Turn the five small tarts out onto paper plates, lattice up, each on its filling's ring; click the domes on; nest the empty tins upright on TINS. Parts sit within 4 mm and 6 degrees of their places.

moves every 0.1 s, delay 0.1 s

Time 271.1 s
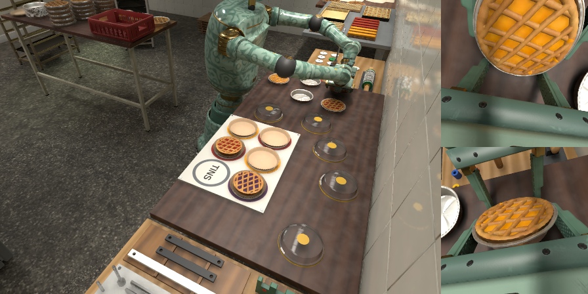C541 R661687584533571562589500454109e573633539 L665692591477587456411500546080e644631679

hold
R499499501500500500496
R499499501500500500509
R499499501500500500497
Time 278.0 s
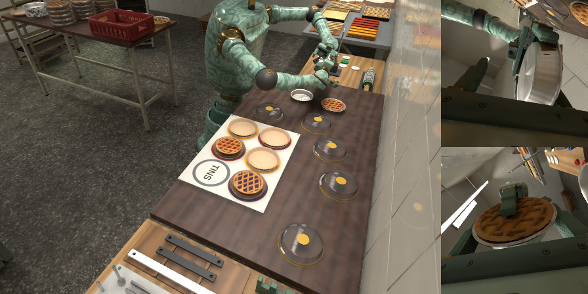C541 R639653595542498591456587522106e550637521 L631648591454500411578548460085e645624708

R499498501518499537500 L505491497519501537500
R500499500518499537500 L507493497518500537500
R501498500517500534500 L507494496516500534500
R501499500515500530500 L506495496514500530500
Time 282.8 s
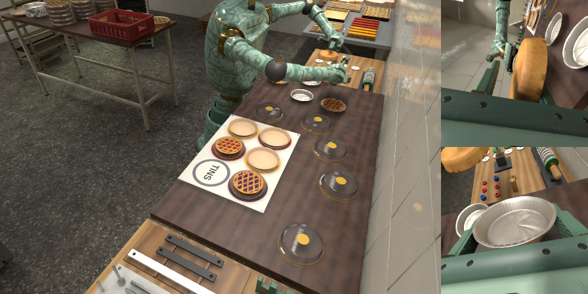C541 R655673584537556574589502454106e564630530 L652654624454500411500600500048e640621726

R519520512488500504500
R515516510490501505500 L500499500500500500497
R511512507493501504500
R507509504495500502500 L499499500500500500497
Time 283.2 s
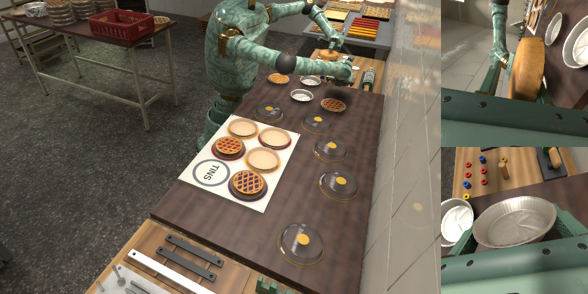C541 R662681588533569565589500454106e573628540 L652654624454500411500600500042e640621726

R503508503497500501500
R501510501 L499499500500500500497
R500512501
R500510501 L499499500500500500497
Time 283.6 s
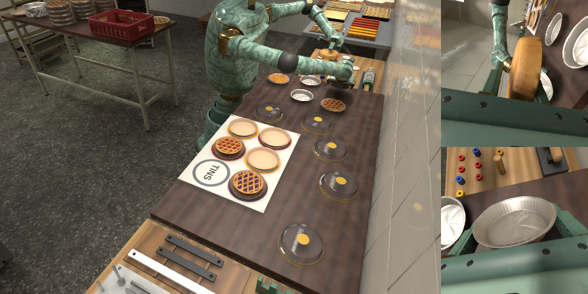C541 R663686589532571563589500454106e575630543 L652654624454500411500600500036e640621726

R500507500500500500510
R499504500 L499499500500500500497
R499501500
L499499500500500499497
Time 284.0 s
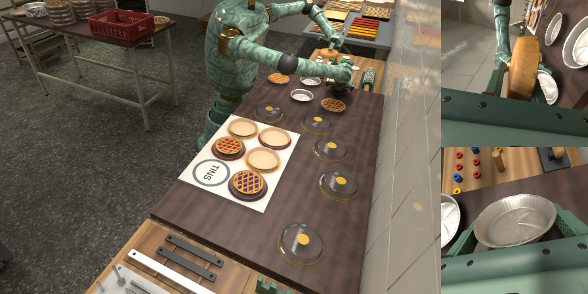C541 R663688589532571563589500454110e576632543 L652654624454500411500600500031e640621726

hold
L500499501500500500497
hold
L499500500500500500497
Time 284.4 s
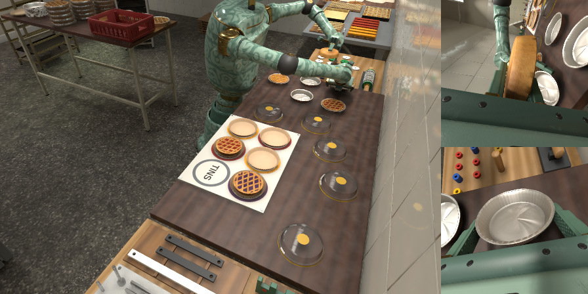C541 R663688589532571563589500454110e576632543 L652654624454500411500600500025e640621727

hold
L499499500500500500497
hold
hold
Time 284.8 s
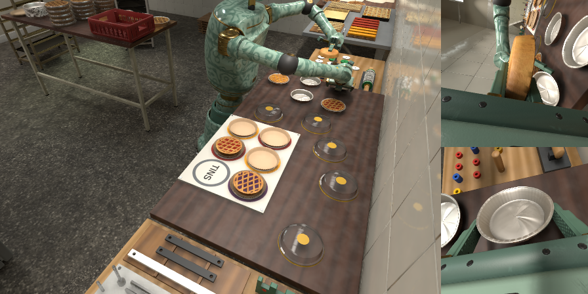C541 R663688589532571563589500454110e576632543 L652654624454500411500600500021e640621726

hold
hold
R498501498498500501500 L499499500498500497497
R496503494495500503500 L499499500496500493496
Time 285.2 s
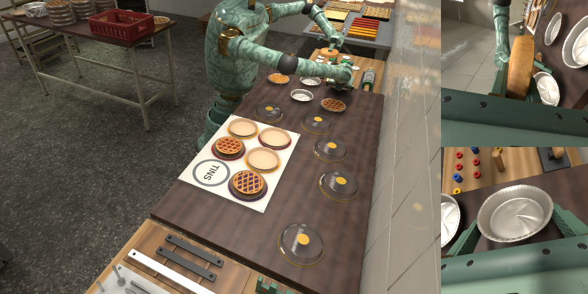C541 R663688588532572562589500454110e576631543 L652654624454500411502600499019e640621727

R495506492491500505500 L499499501494500488508
R494508490487500506500 L500499501491500481500
R494506491485500507500 L500499500487500474508
R495505492484500508500 L499500500484500468500
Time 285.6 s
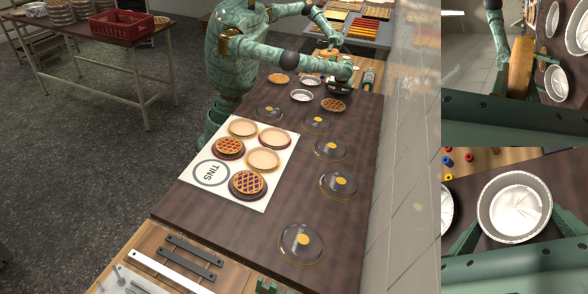C541 R660691584525584549589500454110e578626546 L652654624454500411529594485019e640624728

R496504493484500508500 L499499500482500463500
R496502495484500508500 L499499501480500460500
R496501496483500508500 L499499501480500459500
R497501496483500508500 L500499500480500459500e499507502
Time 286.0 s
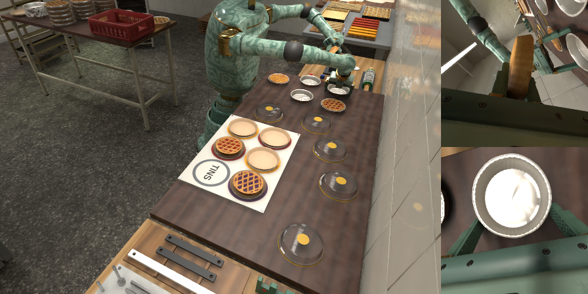C541 R659692581514595527589500454110e583620555 L652654624454500411574555462019e639629730

R497502496485500508500 L500499500480500459500
R497502495488500506500 L499499500480500459500
R497504495492500504500 L499500500479500459500
R496505494496500502500 L499499500479500458500
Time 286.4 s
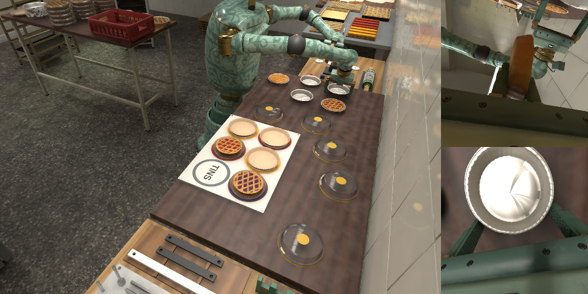C541 R658693579505599510589500454110e586619564 L652654624454500411588489454018e638633731

R495505492498500501500 L499499500480500458500
R495502491 L499499500480500459500
R495496491 L499499500480500459500e499506500
R496489492 L499500500480500459500
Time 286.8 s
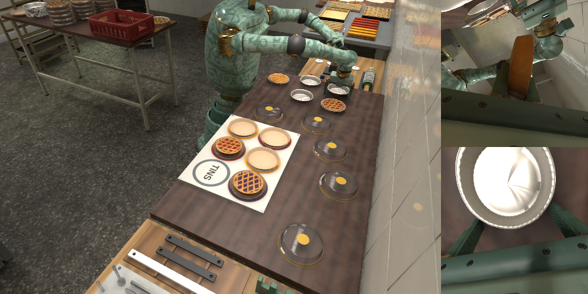C541 R656694576504600508589500454110e585618562 L652654624454500411561428468018e637637732

R497479495501499499500 L499499500481501461500
R498472499 L499499501483501465500
R503468508501500500500 L499499500486500472500
R507468516 L500499500488500478500
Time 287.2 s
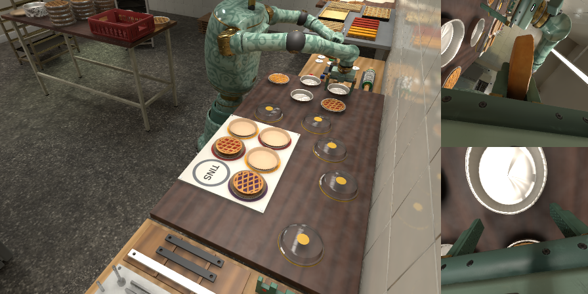C541 R656683575504599509589500454110e584612561 L652654624454500411516402491018e636640732

R508472519 L500500501492500485500
R506480516 L500499500496500491500
R503489509 L499499500498500496500
hold
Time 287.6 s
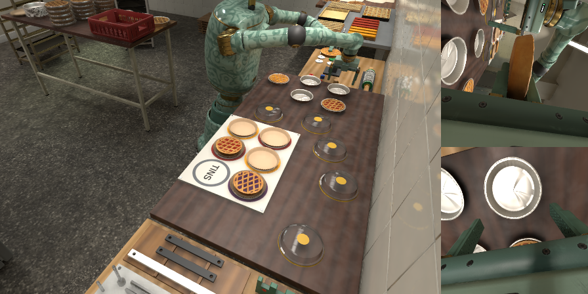C541 R659674582504599509589501454110e586609567 L652654624454500411500400500019e636641732

hold
hold
hold
R499491498499500500500 L497499497
R497481495498500501500 L495500493
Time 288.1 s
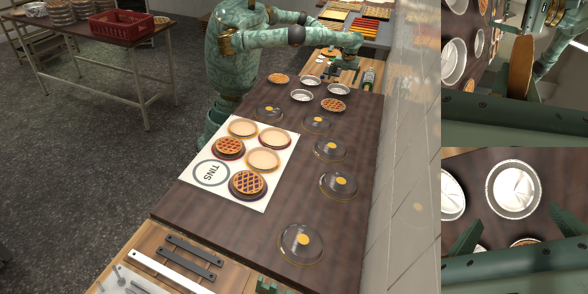C541 R659674582504599509589501454110e586609567 L652654624454500411500400500019e636641732

R494467492496500502500 L490501486
R492458490495499502500 L486503480
R485457495495499502500 L481504473e506503487
R477464502496500502500 L479505468
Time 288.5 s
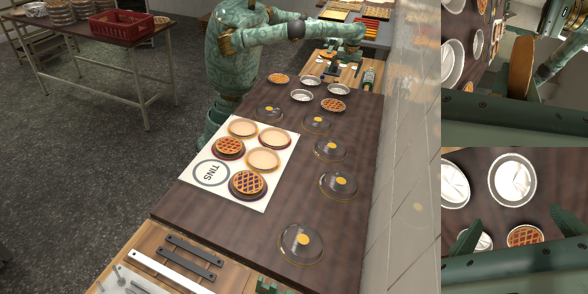C541 R657659578502600503589500455110e583599568 L647655617454500411500400500018e638643727

R468475512 L477504466
R460484521499500501500 L477505467
R456490525 L481504472
R459493525 L484503477
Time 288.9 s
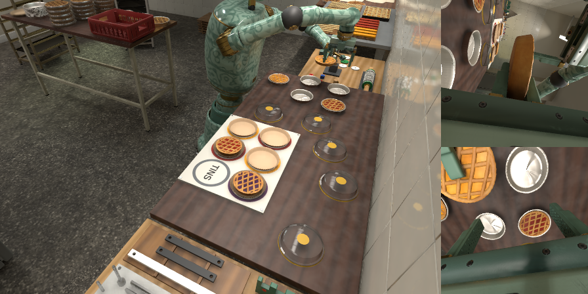C541 R643649585500600500589500454110e573585561 L637658603453500411500400500018e640646719

R469495519 L489502484
R479497512 L494501491
R489498507 L497500496
hold
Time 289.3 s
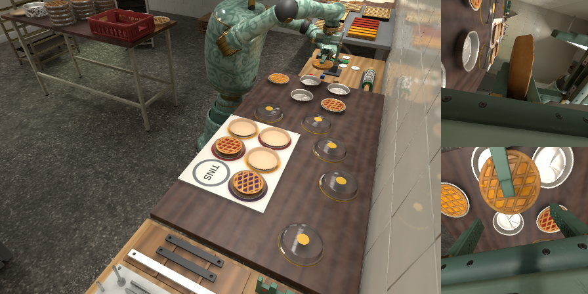C541 R631648592500600500589500454110e568580558 L634658597454500411500400500018e641648715

hold
hold
R500506499
R500513497
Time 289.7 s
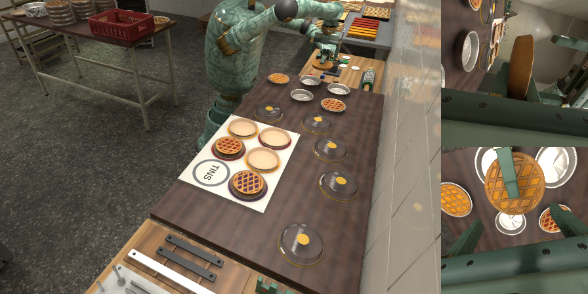C541 R631648592500600500589500454110e568580558 L633658597454500411500400500019e641648715

R501521496
R502525497
R504521503
R506513510
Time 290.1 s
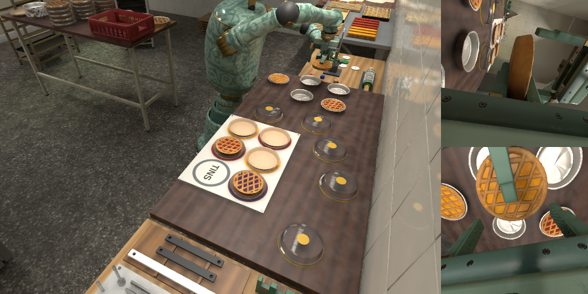C541 R632657591499600500589501454110e571585557 L633658597454500411500400500019e641648715

R508505515
R508501517
R506500515
R504499510
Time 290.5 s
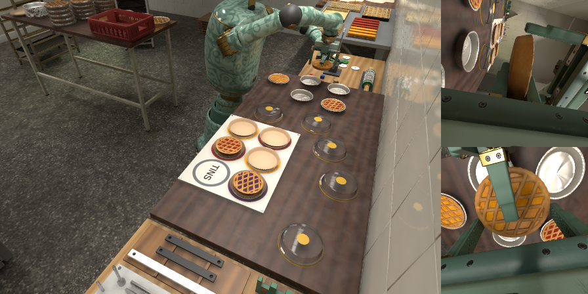C541 R635660597499600500589501454110e575587562 L633658597454500411500400500019e641648715

R501499505
hold
hold
R499500500500500500497 L500499500500500499510
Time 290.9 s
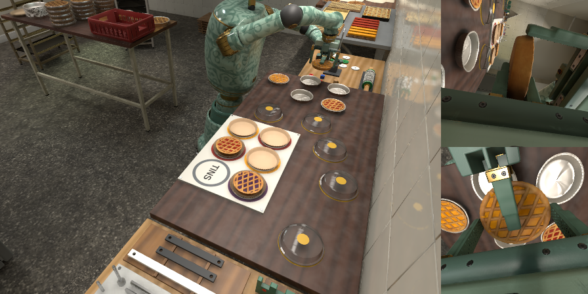C541 R636660599500600500589500454110e575587563 L633658597454500411500400500019e641648715

L500499501500500499506
R499499500500500500497
hold
hold
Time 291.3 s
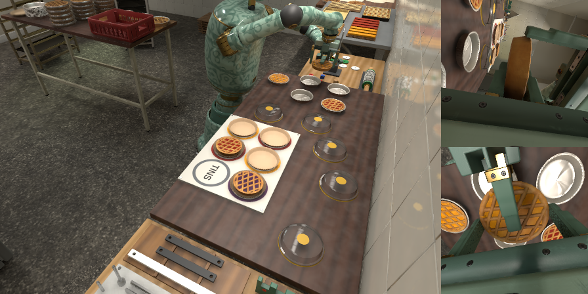C541 R636660599500600500589500454105e575587563 L633659597454500411499400500025e641648715

R500500500500500500497
hold
L499499500
R499500500500500500497
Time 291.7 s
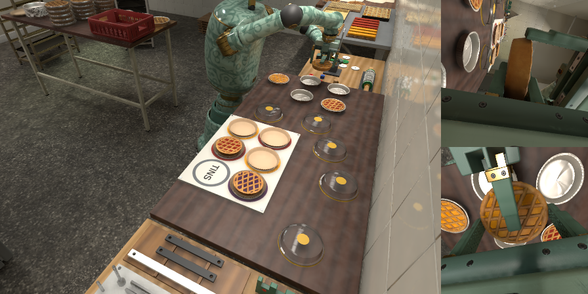C541 R636660599500600500589500454103e575587563 L634659597454500411499400500025e641648715

hold
hold
R499500500500500500497
hold
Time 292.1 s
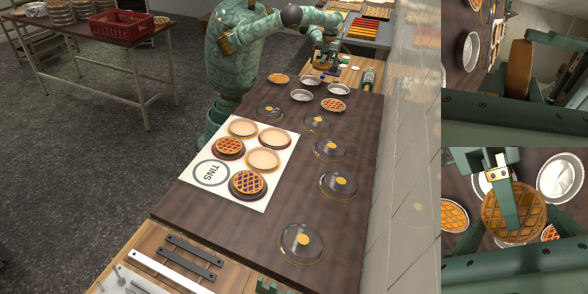C541 R636660599500600500589500454099e575587563 L633659597454500411499400500025e641648715

hold
R500499500500500500497
hold
hold
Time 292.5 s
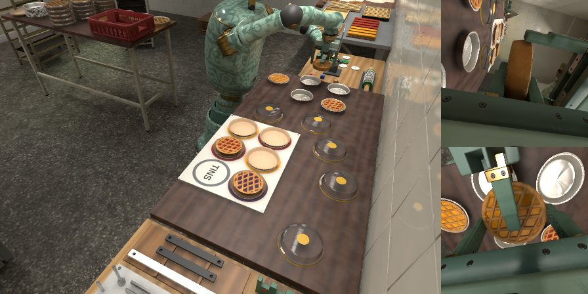C541 R636660598499600500589501454097e575587563 L633658597454500411499400500025e641648715

R499500501500500500497
hold
hold
R499499500500500500497
hold
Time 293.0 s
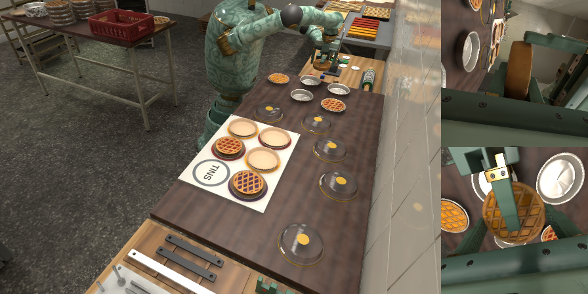C541 R636660599499600500589501454094e575587563 L633659597454500411499400500025e641648715

hold
R499500500500500500497 L500499500500500500522
hold
hold
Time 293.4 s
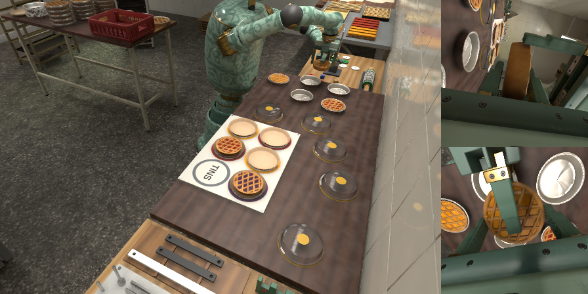C541 R636660599499600500589501454091e575588563 L634658597454500411500400500047e641648715

R500499500500500499497
L500500503
L503500509
L508499518
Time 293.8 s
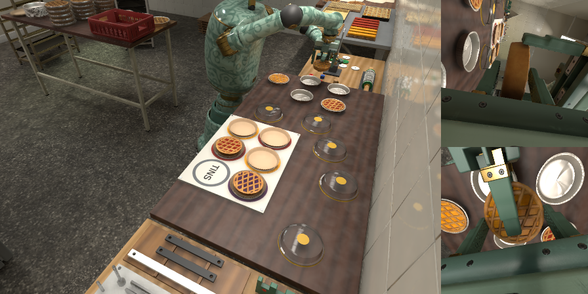C541 R636660598500600500589500454089e575587563 L634658598454500411500400500047e640647717

R499498501500500500497 L513499527
L515500533
L516500534
R498499497 L514499529
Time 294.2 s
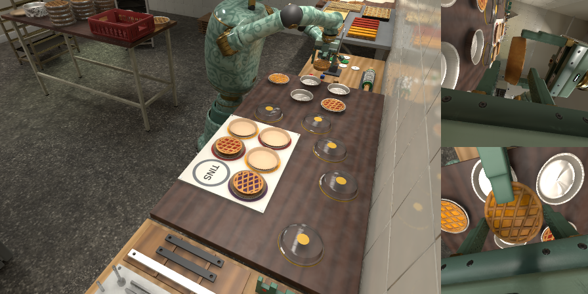C541 R636660599500600500589500454088e575587563 L641659611454500411500400500047e638646726

R495499492500502500500 L509499521e496493512
R490499483500505500497 L504499511
R484499474500508500500 L501499504
R478498466500511500500 L500500501
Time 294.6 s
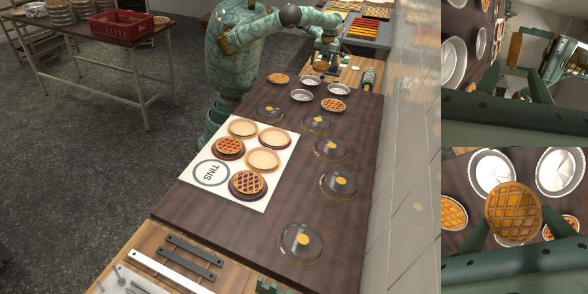C541 R632660592500600500585500448087e571586556 L644658617454500411499400500047e636644729

R474497460500513500500
R472496455499513500500
R471497454499514501500
R471496454500514501500e465493472
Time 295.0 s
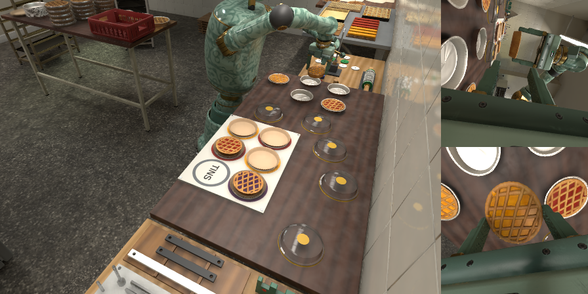C541 R620659573500600500573500432086e558583542 L644658617454500411499400500047e637644729

R471496454500514500500e463499470
R471496454500514500500e463507468
R471496453500514501500e462513468
R471496453499514501500e462517470
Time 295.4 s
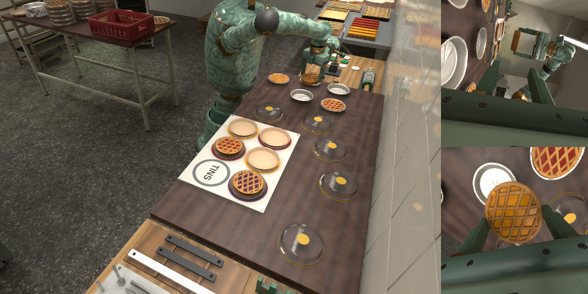C541 R607658554500600501558501418086e541585529 L644658617454500411500400500047e636644729

R471496453499514501500e461519473
R471496453499514500500e461520477
R471497453500515500500e462522480
R471497453500515501500e464522484
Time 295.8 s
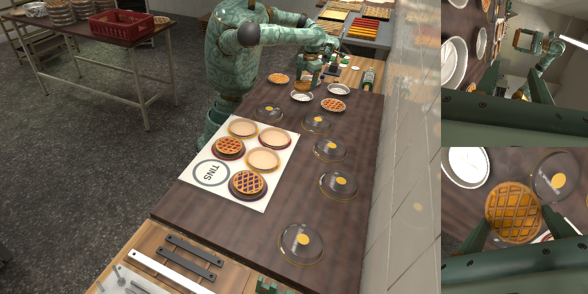C541 R594657534501600501539500408086e524594518 L644658617454500411499400500047e636644729

R471498453499514501500e466523487
R471499453499514501500e467522490
R470500453499514501500e470520493
R470501453499514501500
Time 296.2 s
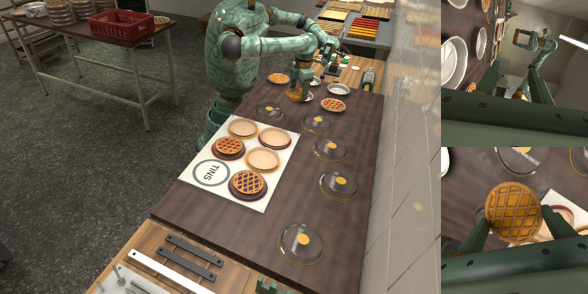C541 R582657514500600500519500402086e509604514 L644658617454500411499400500047e637644729

R471502453500515500500
R471502453500515500500e479517498
R470502453499514501500
R470502453499514501500
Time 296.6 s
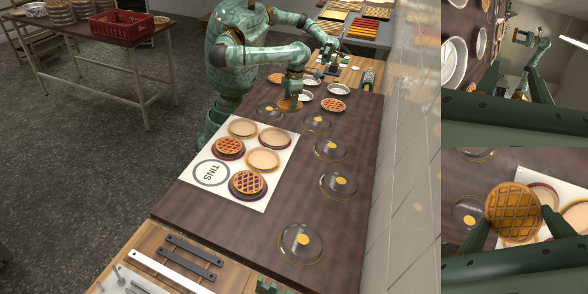C541 R569658494500600501497501400086e499611513 L644658617454500411500400500047e637644730

R471501453499514500500
R471501453500514500500
R471502454500514501500
R472506456499514501500
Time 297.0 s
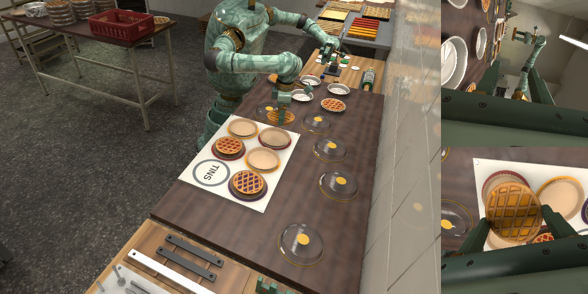C541 R556659475500600501476501403086e496613513 L644658617454500411499400500047e637644730

R475510460499512500500
R478517465499511500500
R481525470499509501500
R485528475499507501500
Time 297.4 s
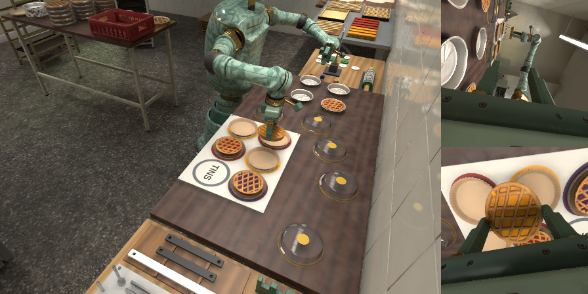C541 R546667460500600501461501408086e497616513 L644658617454500411499400500047e637644730

R489527481499506500500
R492522487499504500500
R494515491500503500500
R497508495
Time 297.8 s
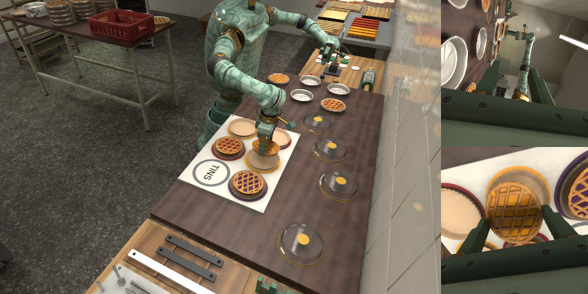C541 R542677453500600501454500411086e500618512 L644658617454500411499400500047e637644730

R499503498
hold
hold
R499505501
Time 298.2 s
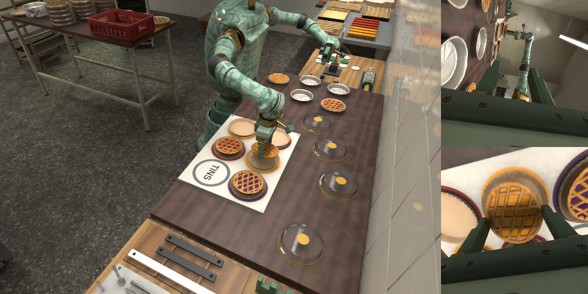C541 R542678453500600500454500411086e500619512 L644658617454500411499400500047e637644729

R498512501
R497518501
R497520500
R498515500
